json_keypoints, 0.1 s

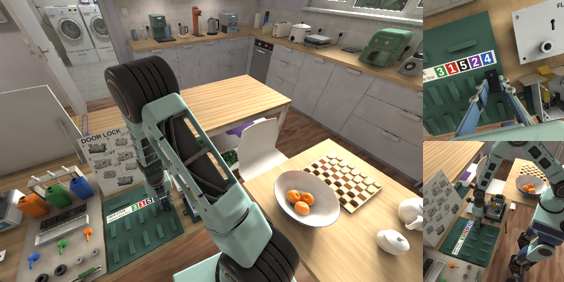R 416 163 37, -1 0 -100, 12 -99 0, 29. Base. Camera -4 104 771, 67 -27 -69, -37 -93 0
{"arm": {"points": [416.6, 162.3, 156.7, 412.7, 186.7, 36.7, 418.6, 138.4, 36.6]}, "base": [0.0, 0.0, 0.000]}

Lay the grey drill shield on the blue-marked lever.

{"arm": {"points": [416.4, 162.2, 164.7, 414.4, 172.7, 44.7, 416.9, 152.5, 44.6]}}
